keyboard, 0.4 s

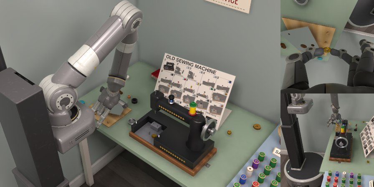R -213 1235 1419, -29 93 23, -55 3 -83, 18, tips 0 -22 158, 30 106 170, 0 19 160, -30 106 170. Base. Camera 1321, -1 62 79, 100 2 0

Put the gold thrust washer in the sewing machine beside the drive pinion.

> d49 r14 s46 i1 e13 x15
